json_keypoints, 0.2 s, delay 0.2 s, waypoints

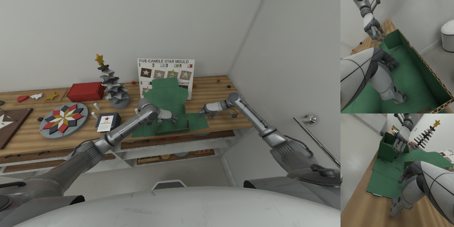R 567 -285 24, 4 20 -98, 19 96 21, 30, tips 14 18 122, 16 83 124, 6 47 80, -10 44 72. L 529 -17 17, 1 -1 -100, -10 99 -1, 82, tips 11 -1 133, 25 -99 135, 6 -100 135, -11 -102 131. Base. Head -4 53. Camera 125 -7 692, 59 -4 -80, -8 -100 0
{"right": {"points": [561.9, -309.3, 141.1, 562.0, -309.0, 18.5, 571.5, -260.9, 28.9], "thumb": [14.4, 18.5, 122.1], "index": [16.4, 82.6, 123.6], "middle": [6.3, 47.1, 80.0], "ring": [-10.4, 43.6, 71.6]}, "left": {"points": [527.7, -15.5, 137.4, 523.9, 34.3, 16.9, 534.6, -67.6, 18.0], "thumb": [10.5, -0.9, 133.4], "index": [24.6, -98.9, 135.4], "middle": [6.0, -100.2, 134.6], "ring": [-11.1, -101.8, 131.1]}, "base": [0.0, 0.0, 0.000], "head": [-0.076, 0.932]}

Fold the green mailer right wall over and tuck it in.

{"right": {"points": [561.7, -297.6, 123.8, 561.6, -297.4, 1.3, 571.5, -250.1, 11.4], "thumb": [14.5, 18.3, 122.1], "index": [16.0, 82.4, 123.6], "middle": [7.5, 47.1, 80.3], "ring": [-10.4, 43.6, 71.8]}, "left": {"points": [528.1, -14.4, 124.0, 523.4, 35.5, 4.1, 533.8, -63.9, 3.9], "thumb": [10.5, -3.1, 134.0], "index": [24.5, -99.3, 135.9], "middle": [6.0, -100.8, 135.6], "ring": [-11.1, -101.8, 131.2]}, "base": [0.0, -0.3, 0.001], "head": [-0.074, 0.931]}
